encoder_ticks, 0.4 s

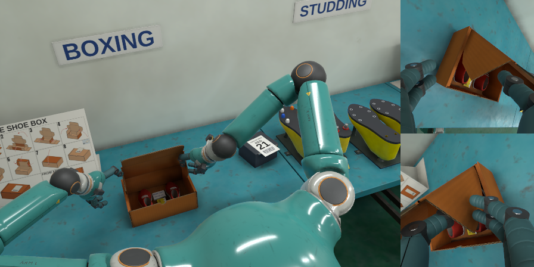R joints 142 58 -119 131 -135 48 69, 511 -44 157, 64 29 -71, -30 -76 -58, 11, tips 0 -15 145, 12 11 146, -12 14 147. L joints 93 100 -68 128 -89 41 -10, 504 221 183, 51 -44 -74, 23 -76 61, 84, tips 0 51 146, 12 -49 147, -12 -51 148. Torso joints 416. Base. Camera -338 235 949, 75 -30 -59, -41 -91 -6
3663,2703,693,3536,510,2592,2830,11,0,-15,145,12,11,146,-12,14,147,3108,3188,1273,3506,1031,2510,1937,84,0,51,146,12,-49,147,-12,-51,148,416,0,0,2048

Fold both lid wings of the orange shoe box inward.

3649,2696,697,3542,483,2611,2846,7,0,-13,145,12,12,146,-12,11,146,3113,3142,1243,3363,1307,2544,1794,98,0,58,146,12,-56,147,-12,-57,147,418,0,0,2048
